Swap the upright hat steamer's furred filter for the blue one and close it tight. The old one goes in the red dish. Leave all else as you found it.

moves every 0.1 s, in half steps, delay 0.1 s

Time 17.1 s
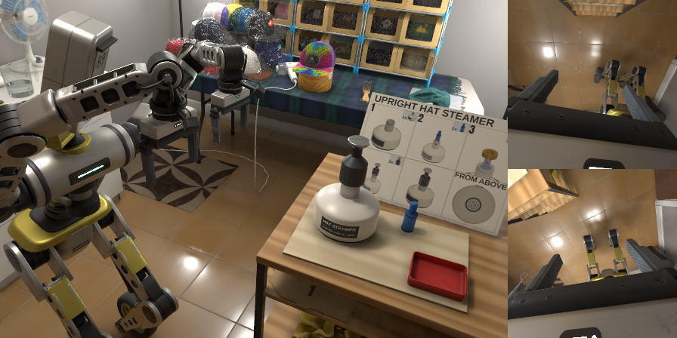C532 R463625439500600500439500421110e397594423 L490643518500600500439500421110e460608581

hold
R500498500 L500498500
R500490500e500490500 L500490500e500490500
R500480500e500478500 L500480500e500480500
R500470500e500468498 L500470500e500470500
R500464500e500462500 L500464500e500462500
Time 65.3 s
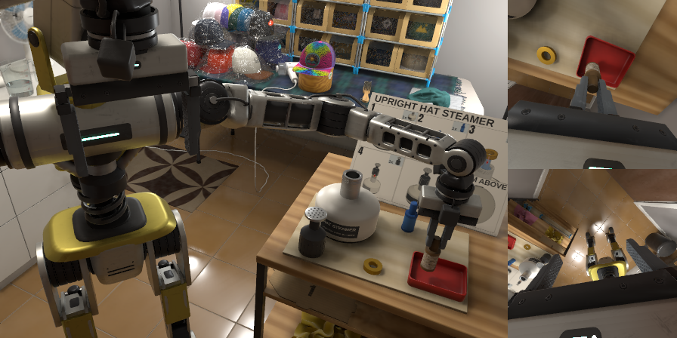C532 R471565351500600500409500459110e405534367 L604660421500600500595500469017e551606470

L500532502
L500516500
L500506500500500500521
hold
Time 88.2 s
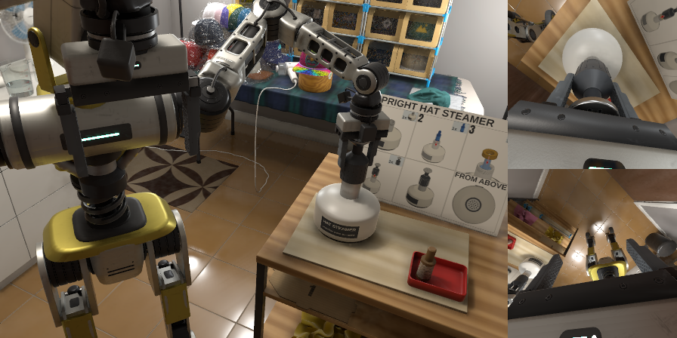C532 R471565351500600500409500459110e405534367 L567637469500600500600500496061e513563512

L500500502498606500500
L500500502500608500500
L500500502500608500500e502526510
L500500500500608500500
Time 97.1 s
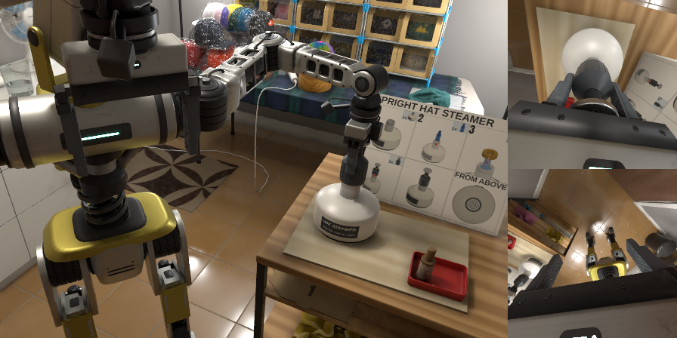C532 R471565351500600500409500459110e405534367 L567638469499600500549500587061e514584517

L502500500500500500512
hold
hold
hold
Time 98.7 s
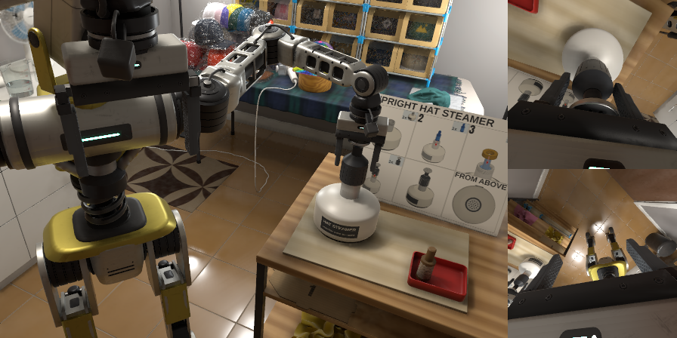C532 R471565351500600500409500459110e405534367 L567638469500600500402500518073e514579517

L500500500500388500500
L500502500500388500500
L500500500500388500500
L500500500498388500500
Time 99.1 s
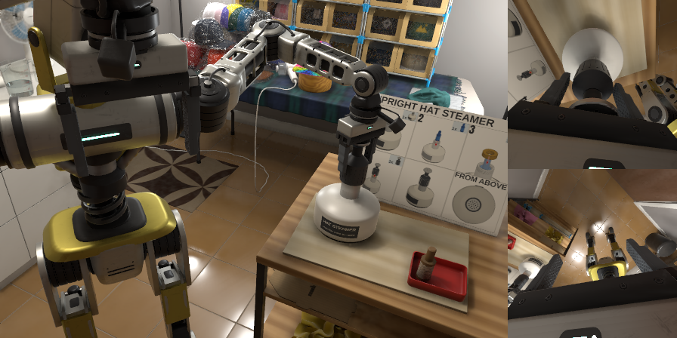C532 R471565351500600500409500459110e405534367 L567638469500600500421500439073e514576516

L500500500498388500500e498490498
L500500500500388500500
L500500500500388500500
L500500500500388500500
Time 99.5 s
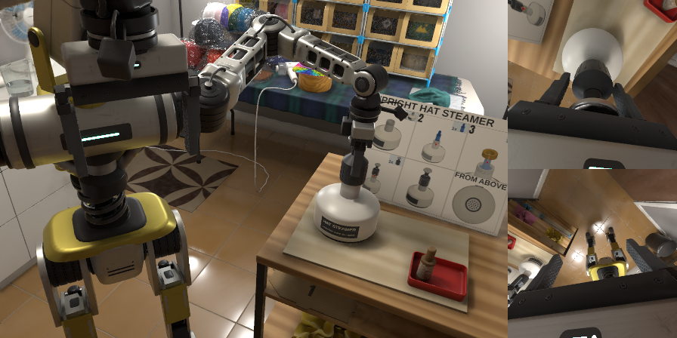C532 R471565351500600500409500459110e405534367 L567638469500600500503500400073e513572515

L500500500500388500500e499488496
L500500500498388500500
L500500500498394500500
L500500500500434500500
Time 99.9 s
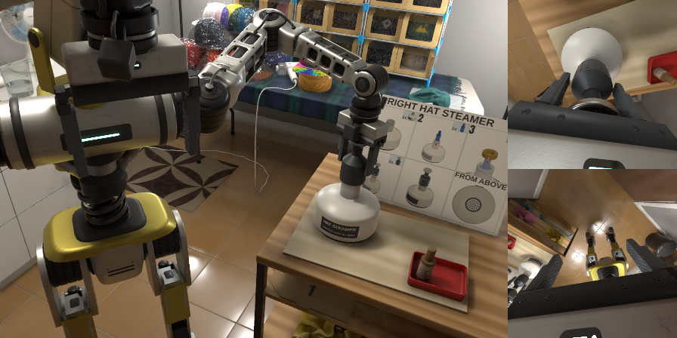C532 R471565351500600500409500459110e405534367 L567638469500600500575500434073e513568514

L500500500500476500500
hold
L500500500500500500460
L500500500500502500460
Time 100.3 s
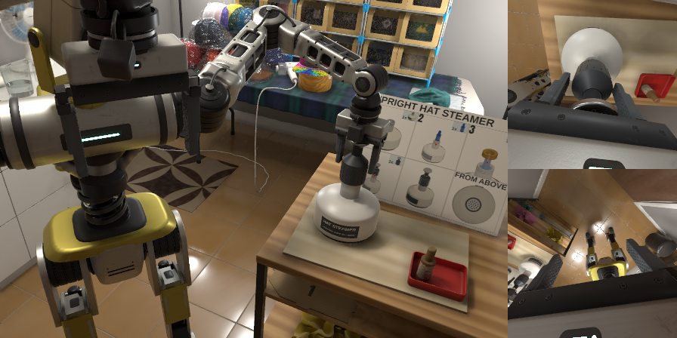C532 R471565351500600500409500459110e405534367 L567638469500600500582500442072e513568514

L500500500500502500460
L500500500500500500490
L500500500500508500490
L500500500500546500490
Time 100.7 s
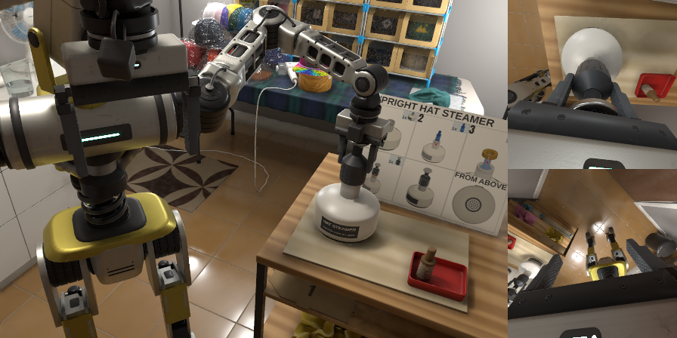C532 R471565351500600500409500459110e405534367 L567638469500600500580500440061e513568514

L500500500500588500500
L500500500500608500500
L500500500500612500500e501524508
L500500500500612500500
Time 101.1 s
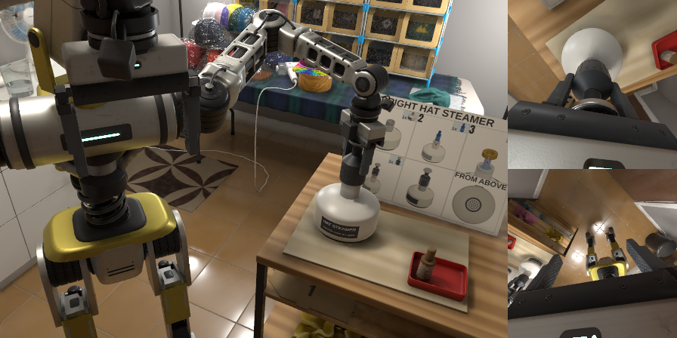C532 R471565351500600500409500459110e405534367 L567638469500600500520500402061e513571515

L500500500500612500500
L500500500500612500500
L500500500500612500500
L500500500500612500500e501520506
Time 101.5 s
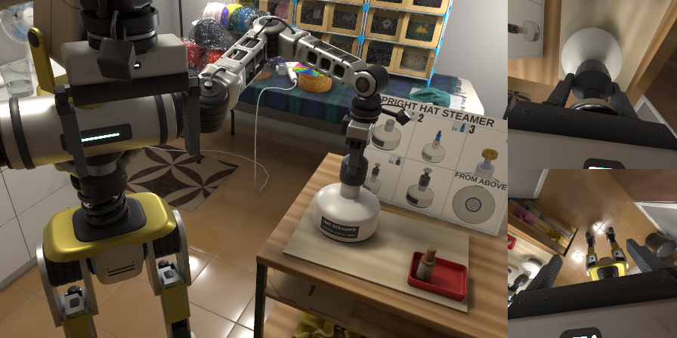C532 R471565351500600500409500459110e405534367 L567638469500600500441500420061e514574516

L500500500500612500500
L500500502500614500500
L500500502500614500500
L500500502500612500500e499516504
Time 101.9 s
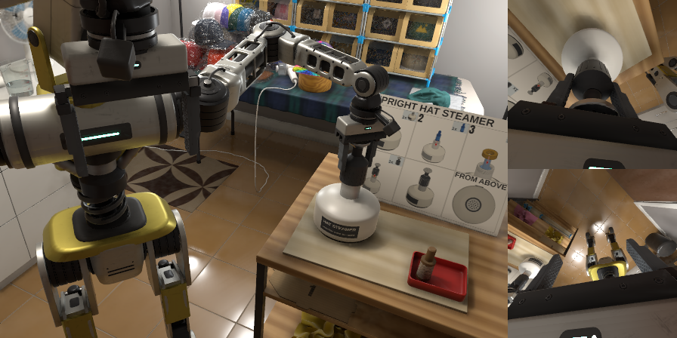C532 R471565351500600500409500459110e405534367 L567638468500600500400500491061e514577516

L500500502500612500500
L500500502500612500500
L500500502500612500500
L502500502500612500500e500512502
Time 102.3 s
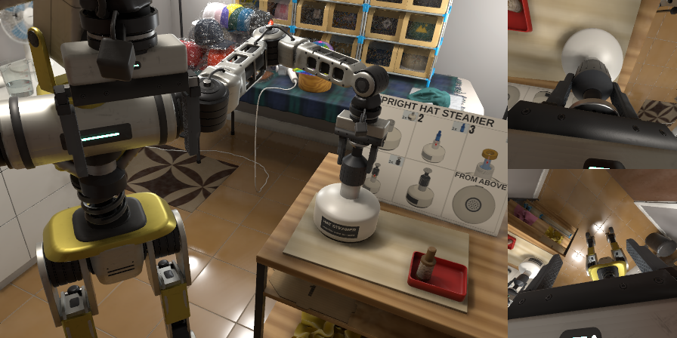C532 R471565351500600500409500459110e405534367 L567638468500600500426500568061e514580517

L502500502500612500500
L502500502500612500500
L502500502500612500500e500512502
L502500500500612500500
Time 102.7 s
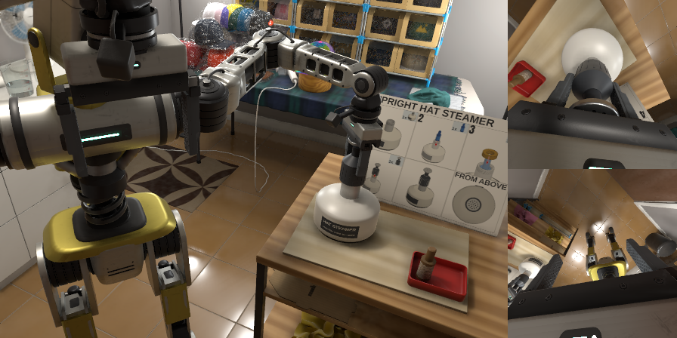C532 R471565351500600500409500459110e405534367 L567638469500600500501500600061e514583517

L502500500500604500500
L502500500500566500500
L502500500500524500500
hold
